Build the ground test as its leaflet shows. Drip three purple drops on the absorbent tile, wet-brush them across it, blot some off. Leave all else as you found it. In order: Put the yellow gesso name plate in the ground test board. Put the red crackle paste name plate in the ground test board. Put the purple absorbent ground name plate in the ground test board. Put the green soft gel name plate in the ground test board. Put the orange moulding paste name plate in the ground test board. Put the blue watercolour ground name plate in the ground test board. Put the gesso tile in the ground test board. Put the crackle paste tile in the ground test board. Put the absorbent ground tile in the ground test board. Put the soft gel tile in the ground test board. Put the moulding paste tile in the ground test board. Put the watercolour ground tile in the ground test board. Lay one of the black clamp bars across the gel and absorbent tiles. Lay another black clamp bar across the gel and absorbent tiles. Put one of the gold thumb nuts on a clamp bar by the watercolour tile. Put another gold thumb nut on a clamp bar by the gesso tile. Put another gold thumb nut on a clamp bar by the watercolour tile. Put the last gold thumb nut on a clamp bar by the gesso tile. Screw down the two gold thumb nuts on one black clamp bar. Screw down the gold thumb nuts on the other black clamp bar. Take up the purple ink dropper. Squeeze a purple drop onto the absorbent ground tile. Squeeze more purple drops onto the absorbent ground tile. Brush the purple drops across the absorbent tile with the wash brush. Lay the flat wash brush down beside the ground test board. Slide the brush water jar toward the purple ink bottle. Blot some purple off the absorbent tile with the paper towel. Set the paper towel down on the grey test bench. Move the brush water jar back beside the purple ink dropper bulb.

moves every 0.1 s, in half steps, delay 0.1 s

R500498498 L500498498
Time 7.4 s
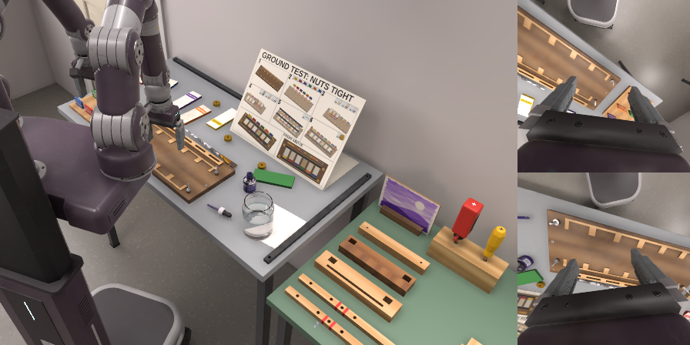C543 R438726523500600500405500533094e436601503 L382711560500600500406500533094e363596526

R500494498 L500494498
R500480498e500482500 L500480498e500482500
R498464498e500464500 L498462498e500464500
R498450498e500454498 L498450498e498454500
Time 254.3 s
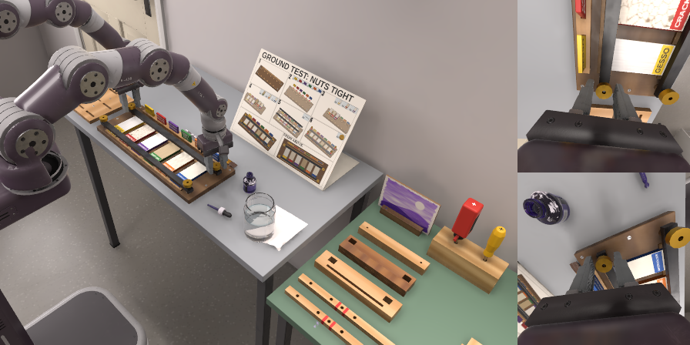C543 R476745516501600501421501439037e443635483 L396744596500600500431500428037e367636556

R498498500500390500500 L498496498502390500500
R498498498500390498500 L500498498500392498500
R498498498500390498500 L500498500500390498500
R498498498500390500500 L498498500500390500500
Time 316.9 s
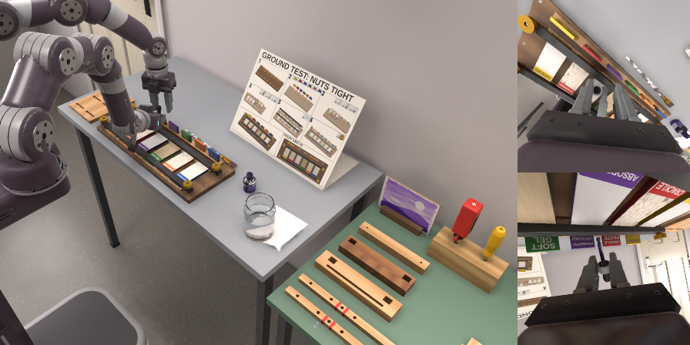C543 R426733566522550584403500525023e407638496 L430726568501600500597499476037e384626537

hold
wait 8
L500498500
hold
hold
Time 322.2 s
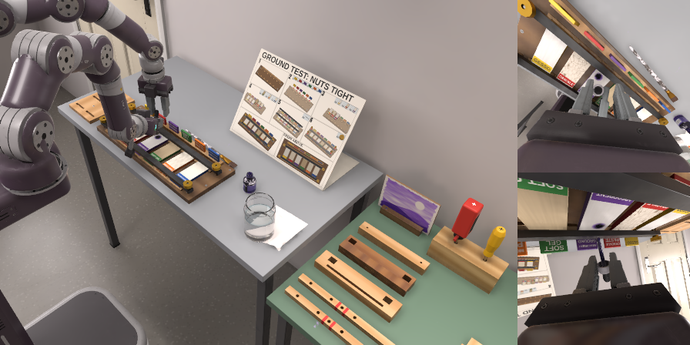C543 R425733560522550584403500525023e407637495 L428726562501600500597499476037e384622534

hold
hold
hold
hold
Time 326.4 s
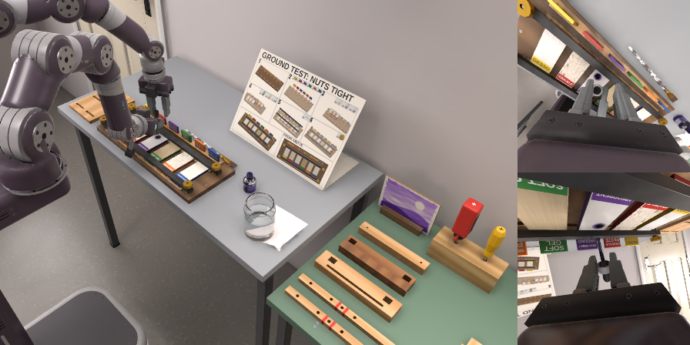C543 R425733560522550584403500525023e407637495 L428726562501600500597499476037e384622534

L498498496
hold
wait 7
L500498500
hold
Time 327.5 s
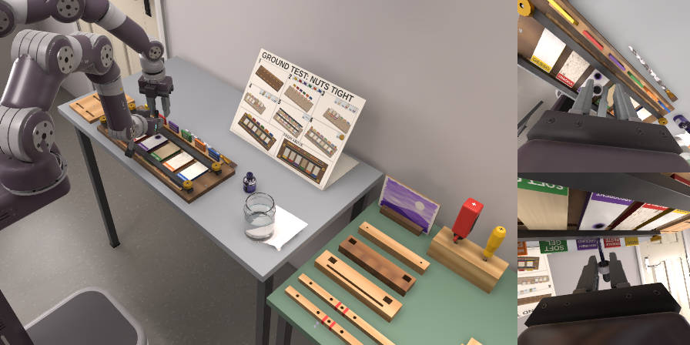C543 R425733560522550584403500525023e407637495 L428726562501600500597499476037e384622534

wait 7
L498498496
hold
hold
hold
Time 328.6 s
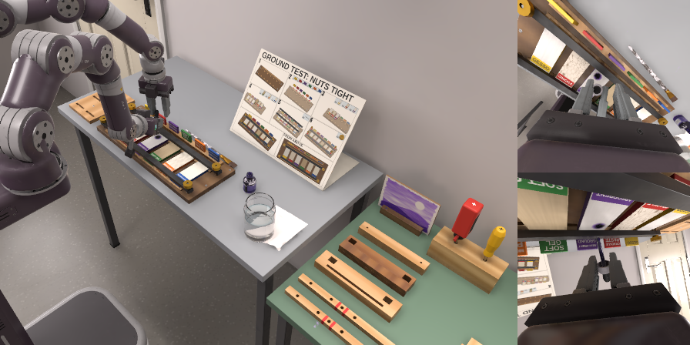C543 R425733560522550584403500525023e407637495 L428726562501600500597499476037e384622534

hold
hold
hold
hold
hold
L500498500
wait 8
L498498496
hold
hold
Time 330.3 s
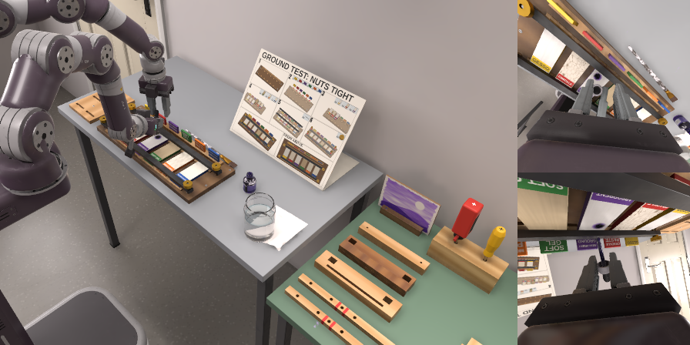C543 R425733560522550584403500525023e407637495 L428726562501600500597499476037e384622534

hold
hold
hold
hold
hold
hold
L498498496
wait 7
L500498498
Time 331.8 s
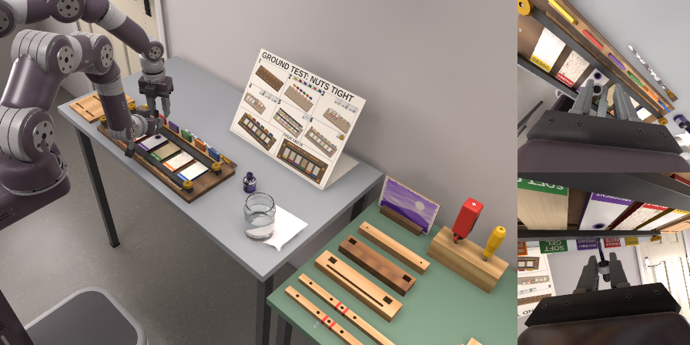C543 R425733560522550584403500525023e407637495 L428726562501600500597499476037e384622533

L500498500
hold
hold
hold
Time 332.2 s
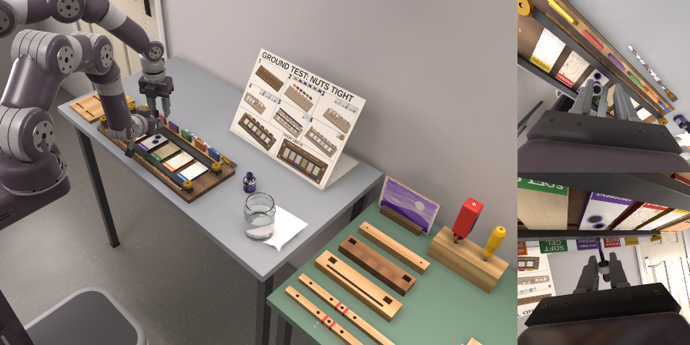C543 R425733560522550584403500525023e407637495 L428726562501600500597499476037e384622534

hold
hold
hold
hold
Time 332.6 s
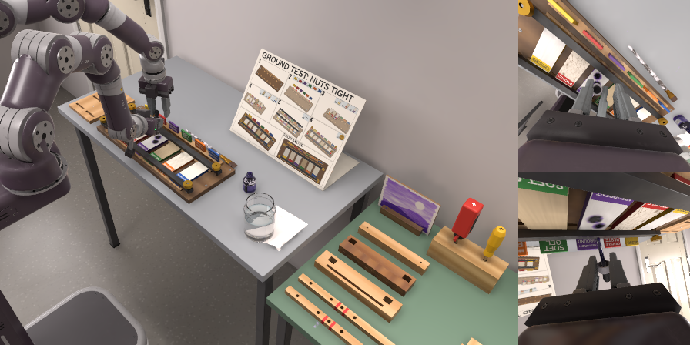C543 R425733560522550584403500525023e407637495 L428726562501600500597499476037e384622534

L496498500
R496498498 L494498499
R490498497 L486498497
R484498495 L480498494
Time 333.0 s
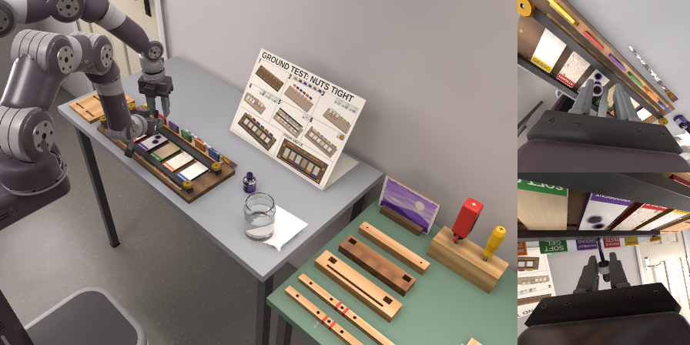C543 R424733560522550584403500525023e407637495 L427726562501600500597499476037e384621534

R476498494 L477498492
R474498494 L475498492
R480498494 L478498494
R484498495 L486498497
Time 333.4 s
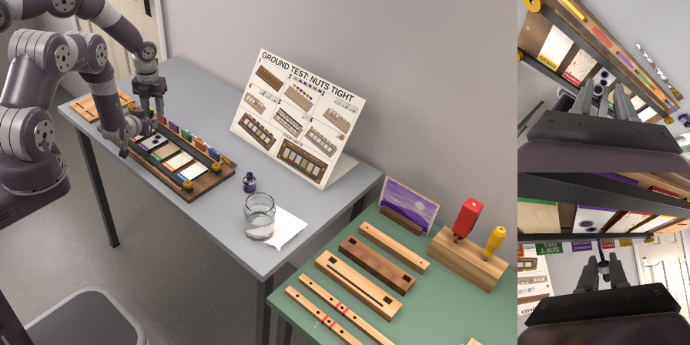C543 R420733559522550584403500525023e404636495 L423726561501600500597499476037e382619534

L492498497
hold
hold
hold
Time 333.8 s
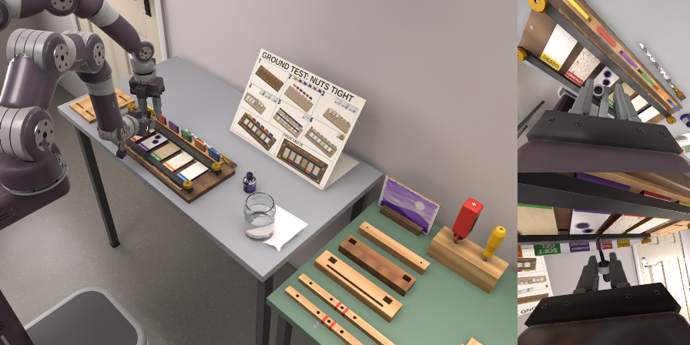C543 R419733559522550584403500525023e403636495 L422726561501600500597499476037e382618534

hold
hold
hold
L502498498
hold
